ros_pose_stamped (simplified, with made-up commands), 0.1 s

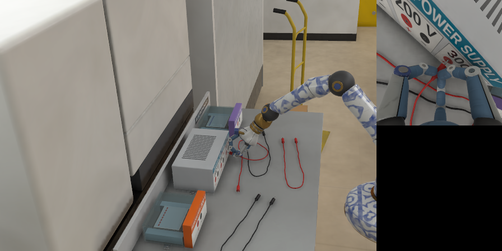R 703 -129 40, 62 17 -77, 27 -96 1, 4, tips 0 -13 134, 4 3 127, -8 9 133. Base. Camera 325 1571 1109, 28 -84 -47, -96 -28 -7
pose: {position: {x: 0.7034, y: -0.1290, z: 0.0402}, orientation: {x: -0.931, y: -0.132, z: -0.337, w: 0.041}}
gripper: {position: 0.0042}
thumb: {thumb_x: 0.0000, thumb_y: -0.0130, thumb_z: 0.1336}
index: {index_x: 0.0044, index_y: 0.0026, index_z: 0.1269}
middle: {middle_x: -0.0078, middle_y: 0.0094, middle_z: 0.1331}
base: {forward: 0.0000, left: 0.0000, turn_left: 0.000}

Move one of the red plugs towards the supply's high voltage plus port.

pose: {position: {x: 0.7037, y: -0.1289, z: 0.0402}, orientation: {x: -0.931, y: -0.132, z: -0.337, w: 0.041}}
gripper: {position: 0.0000}
thumb: {thumb_x: 0.0000, thumb_y: -0.0086, thumb_z: 0.1314}
index: {index_x: 0.0039, index_y: 0.0030, index_z: 0.1273}
middle: {middle_x: -0.0047, middle_y: 0.0034, middle_z: 0.1291}
base: {forward: 0.0001, left: 0.0000, turn_left: 0.000}
